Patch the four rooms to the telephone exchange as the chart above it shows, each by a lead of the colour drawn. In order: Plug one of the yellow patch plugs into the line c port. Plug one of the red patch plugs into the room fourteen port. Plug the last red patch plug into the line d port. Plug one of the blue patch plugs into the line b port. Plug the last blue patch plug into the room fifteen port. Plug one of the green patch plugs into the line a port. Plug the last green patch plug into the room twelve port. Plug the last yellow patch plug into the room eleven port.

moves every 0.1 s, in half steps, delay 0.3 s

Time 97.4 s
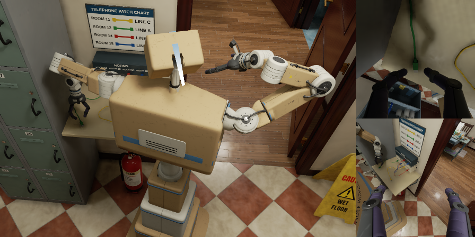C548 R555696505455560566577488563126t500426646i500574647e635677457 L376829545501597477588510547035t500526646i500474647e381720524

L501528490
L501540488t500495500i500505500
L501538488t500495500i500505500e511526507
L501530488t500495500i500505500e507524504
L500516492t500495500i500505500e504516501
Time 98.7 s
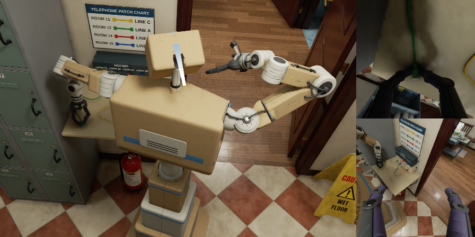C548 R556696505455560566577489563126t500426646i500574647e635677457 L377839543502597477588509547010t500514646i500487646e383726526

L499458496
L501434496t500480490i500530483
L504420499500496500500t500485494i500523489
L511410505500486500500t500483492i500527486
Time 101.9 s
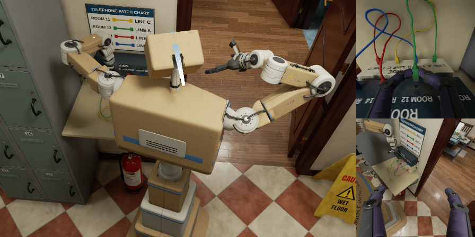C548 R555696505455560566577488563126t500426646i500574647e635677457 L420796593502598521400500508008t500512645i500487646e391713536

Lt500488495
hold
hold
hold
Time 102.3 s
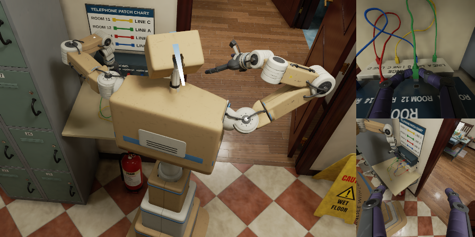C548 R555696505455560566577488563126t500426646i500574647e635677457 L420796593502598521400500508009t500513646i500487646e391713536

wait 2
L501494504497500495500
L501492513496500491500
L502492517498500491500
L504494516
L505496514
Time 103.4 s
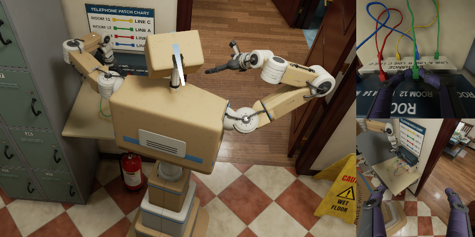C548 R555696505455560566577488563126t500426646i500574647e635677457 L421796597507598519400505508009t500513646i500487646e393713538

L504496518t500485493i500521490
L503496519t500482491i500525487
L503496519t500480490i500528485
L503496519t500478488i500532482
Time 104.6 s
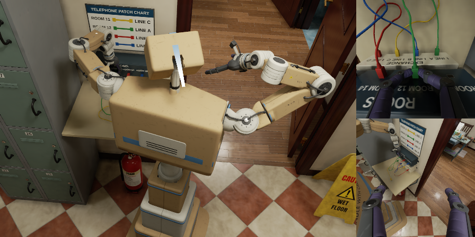C548 R555696504455560566577488563126t500426646i500574647e635677457 L421796601506598518400505508008t500512645i500487646e398713542

L502496492
hold
L502496494500500500500
Lt500478489i500534480
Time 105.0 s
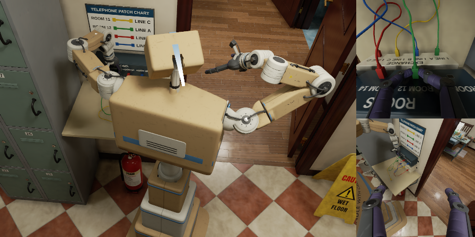C548 R555696505455560566577489563126t500426646i500574647e635677457 L421796601506598519400505508008t500512645i500487646e396713541

Lt500483492i500527486
Lt500489495i500517492
L502496494t500496499i500506498
Lt500501500i500499500
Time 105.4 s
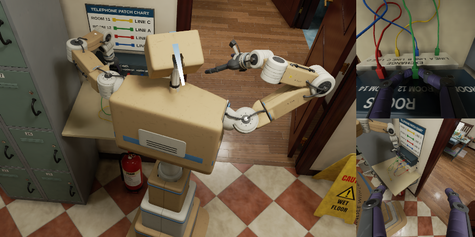C548 R555696505455560566577488563126t500426646i500574647e635677457 L421796601506598519400505508009t500513645i500487646e396713540

Lt500502500i500497500
Lt500504499i500496500
Lt500512500i500488500
hold
Lt500507501i500492500
Li500497500
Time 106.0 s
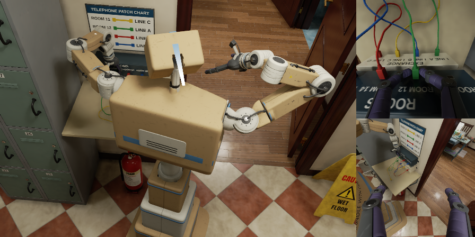C548 R555696505455560566577488563126t500426646i500574647e635677457 L421796601506598519400505508021t500519645i500481646e395713540

hold
L502494494
L501484482499500502500
L498470467501500504500
L501462449501506504500
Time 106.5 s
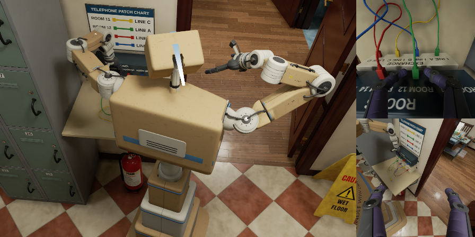C548 R555696505455560566577488563126t500426646i500574647e635677457 L421796600506598519400505508036t500526646i500474647e395713540

L503464433502516507500
L512486423503536505500
L522512417503556503500
L528534418502568499500
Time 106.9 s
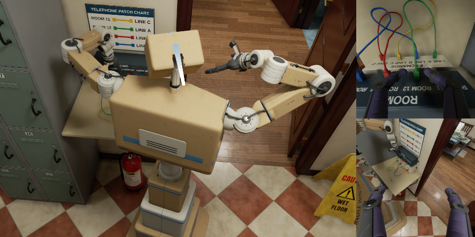C548 R555696505455560566577488563126t500426646i500574647e635677457 L421790592504598520401501513036t500526646i500474647e389711535

L530544423503574497500
L532548426503574497500
L532546426503574495500
L532546426503576495500
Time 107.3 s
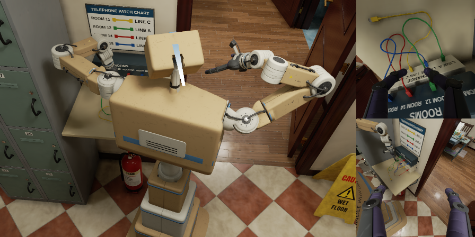C548 R555696505455560566577489563126t500426646i500574647e635677457 L426795576512597519416499554036t500526646i500474647e382713526

L530548425503576495500
L529548427502574494500
L529546429500574494500e501510502
L533546430500574492500e507508512
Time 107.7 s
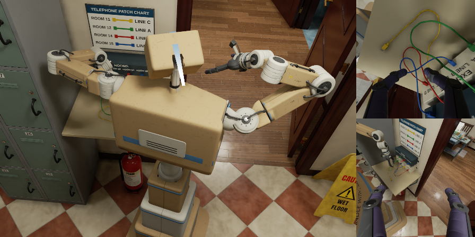C548 R555696505455560566577489563126t500426646i500574647e635677457 L432805561523597512455499589036t500526646i500474647e378716521

L533548430502572492500
L530556433500568494500
L523558444499558496500
L515554467501536498500
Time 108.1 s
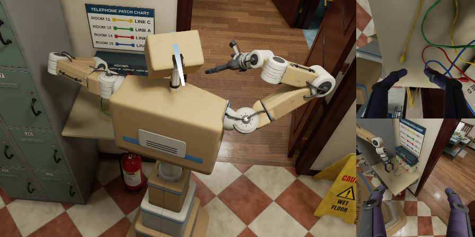C548 R555696505455560566577488563126t500426646i500574647e635677457 L439816547530595499505500600036t500526646i500474647e380718523

L506542485501514498500
L502526494
L501514496
L499506498
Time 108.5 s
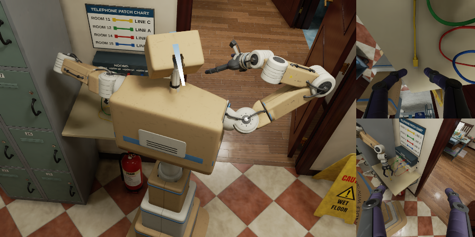C548 R555696505455560566577489563126t500426646i500574647e635677457 L442827539530595490532500595036t500526646i500474647e384724528

hold
L501498498
hold
hold
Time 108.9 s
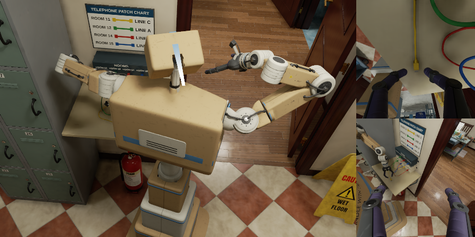C548 R555696505455560566577488563126t500426646i500574647e635677457 L442830539531595490532500595036t500526646i500474647e385725528

L505512497t500495500i500505500
L509528496
L514540495t500495500i500505500
L514538495t500495500i500505500
L510528494t500495500i500505500
L505516495t500495500i500505500
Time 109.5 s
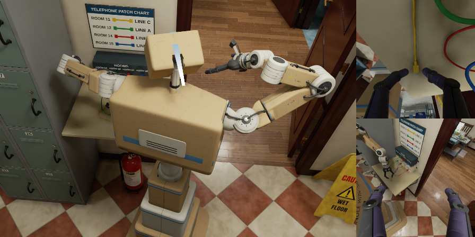C548 R555696505455560566577488563126t500426646i500574647e635677457 L444835539531595489532500595026t500521646i500478647e388728531

L503506497t500495500i500505500
Lt500495500i500505500
Lt500495500i500505500
Lt500499500i500501500
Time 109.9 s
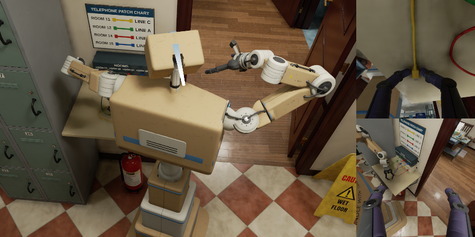C548 R555696505455560566577488563126t500426646i500574647e635677457 L445839538531595490532500595016t500516646i500483647e390731532

Lt500490496i500515494
Lt500480490i500529485
Lt500473484i500538476
Lt500474485i500536477
L499486496i500536477
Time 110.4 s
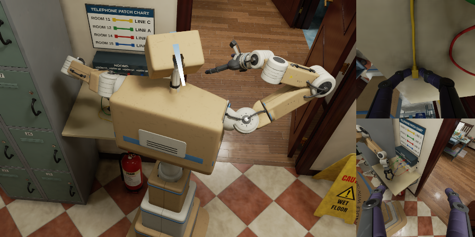C548 R555696505455560566577489563126t500426646i500574647e635677457 L445839539531595490532500595010t500513646i500486646e390731532

L499464496
L501440498t500479489i500531482
L499426498500498500500t500484493i500523489
L495418505500492500500t500482491i500527486
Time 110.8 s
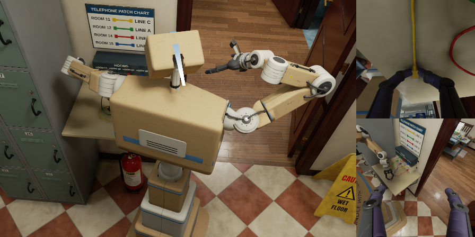C548 R555696505455560566577488563126t500426646i500574647e635677457 L445838538531595490532500595008t500512645i500487646e389729531

L486416513499482502500t500479489i500530483
L470424527500466500500t500476487i500534480
L454434542498448499500t500474486i500537477
L441448553498434499500
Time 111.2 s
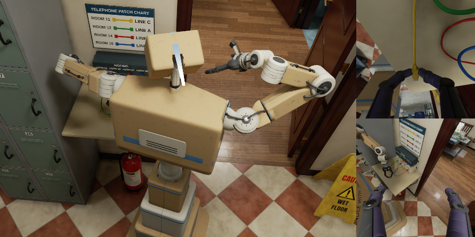C548 R555696505455560566577488563126t500426646i500574647e635677457 L444823539531595492528499596008t500512645i500487646e382722526

L437458560498426499500
L434466561500424500500
L437468560500426500500
L437466560500426500500
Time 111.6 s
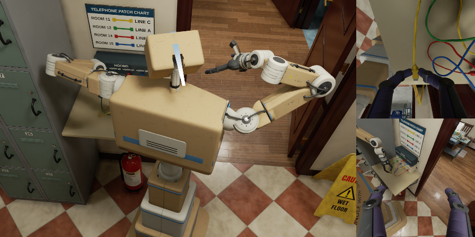C548 R555696505455560566577488563126t500426646i500574647e635677457 L434811549532595503489500599008t500512645i500487646e375716515

L436466562499424502500
L437466560501426502500
L439466561501426502500
L439466560500426500500
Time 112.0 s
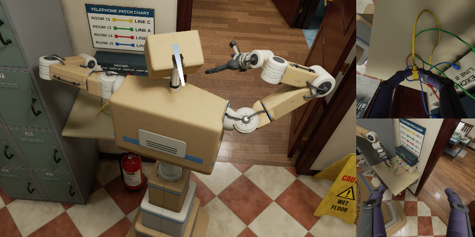C548 R555696505455560566577489563126t500426646i500574647e635677457 L421804562526595519440501580008t500512645i500487646e373714510

L440468565500426500500
L449474569501434502500
L460480574501446502500
Re501500498 L477490564499466502500e529498555
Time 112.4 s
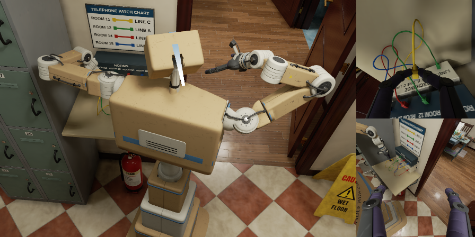C548 R555696505455560566577488563126t500426646i500574647e635677457 L407798575513595529408501539008t500512645i500487646e374713511

L495498550
L502500533
L502502515t500476487i500535479
L503498505t500482491i500528485
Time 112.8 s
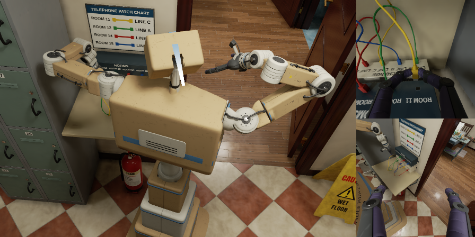C548 R555696505455560566577488563126t500426646i500574647e635677456 L400796590503595531400501508008t500512645i500487646e379713521

L504496501502500501500t500488495i500519492
Lt500489495i500518492
hold
L501496498t500488495
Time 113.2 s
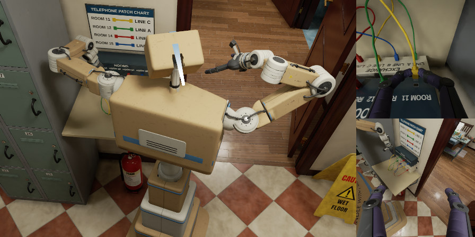C548 R555696505455560566577488563126t500426646i500574647e635677456 L400796594503595532400500508008t500512645i500487646e380714524

hold
hold
hold
L501496504
L501494513498502499500
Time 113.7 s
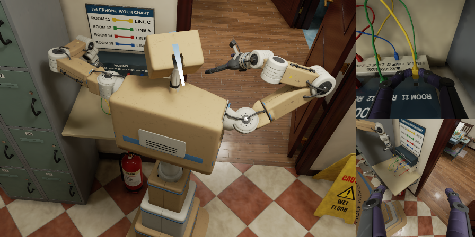C548 R555696505455560566577488563126t500426646i500574647e635677456 L400796594503595532400500508009t500513646i500487646e380714524

L502494517
L502494515
L503496513
L503496511
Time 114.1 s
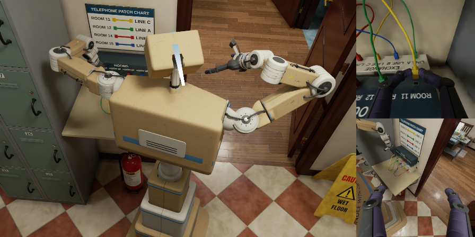C548 R555696505455560566577488563126t500426646i500574647e635677456 L400796597503595531400501508009t500513646i500487646e382714526

L503496511
L501496511
L503496513t500486494i500520491
L504496518t500484492i500524488
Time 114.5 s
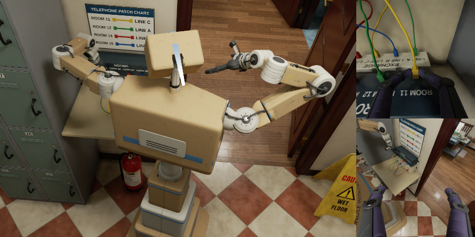C548 R555696505455560566577488563126t500426646i500574647e635677456 L400796599503595531400501508009t500513646i500487646e383714528

L503498519t500481491i500527486
L503496521t500479489i500531483
L503496521t500477488i500534480
L503496519t500475486i500537477
